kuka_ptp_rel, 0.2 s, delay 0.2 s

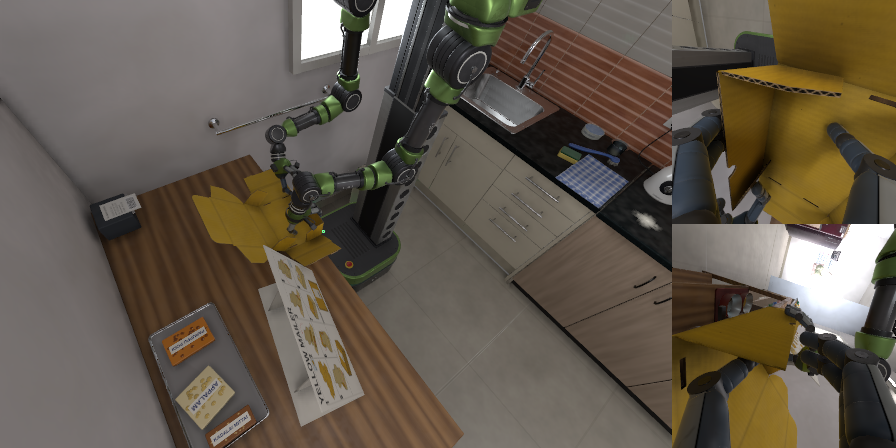R joints 1 -10 93 44 -70 -112, 417 -16 916, 3 99 -16, -37 16 91, 36, tips 0 -28 145, 12 25 146, -12 25 146. L joints -11 3 96 0 -81 -162, 452 118 882, -39 -12 -91, 92 6 -40, 96, tips 0 57 146, 12 -56 147, -12 -56 146. Torso joints 730. Base. Camera 831 674 1834, -40 -42 -81, -81 57 11

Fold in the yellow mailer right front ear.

R: PTP_REL {A1 1.14, A2 -0.24, A3 9.85, A4 -10.82, A5 -6.10, A6 8.52}
R: GRIP(35.3)
L: PTP_REL {A1 0.00, A2 -0.03, A3 0.06, A4 0.00, A5 -0.01, A6 0.00}
L: GRIP(97.5)
